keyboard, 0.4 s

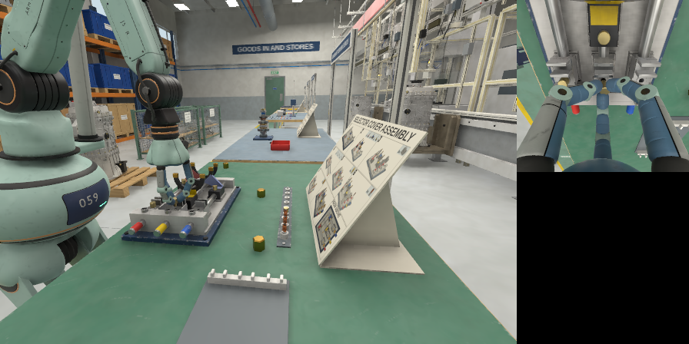R -214 235 555, 0 100 0, 79 0 -61, 7, tips 0 -9 146, 11 7 146, -11 6 146. Base. Camera 1120, 0 29 96, 100 2 0

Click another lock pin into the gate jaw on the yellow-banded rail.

> f10 z11
